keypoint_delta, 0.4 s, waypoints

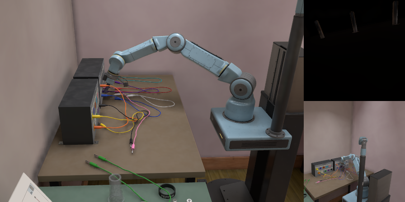R -252 688 1591, -39 92 -3, -5 1 100, 12. Base. Camera 748, 1 43 90, 100 -1 0

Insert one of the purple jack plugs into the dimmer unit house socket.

R504502500494497485492497516 B500500501
